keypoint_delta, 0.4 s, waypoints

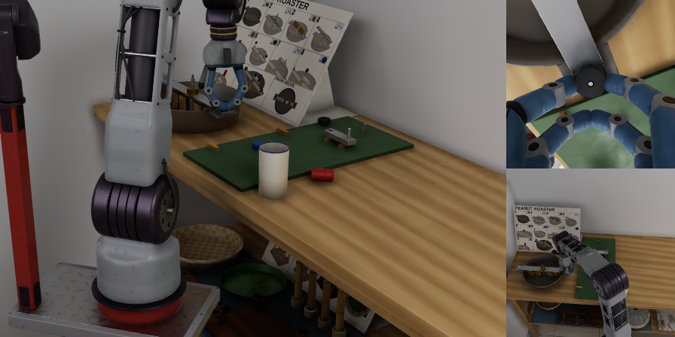R -53 572 1752, 3 100 -6, 98 -1 20, 22, tips 18 -18 146, 18 20 146, -18 5 141, -18 -4 141. Camera 656, 1 38 92, 100 -2 0

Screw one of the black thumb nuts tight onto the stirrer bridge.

R498500503509500508483500491t500535480i499455471m500471480r500529480
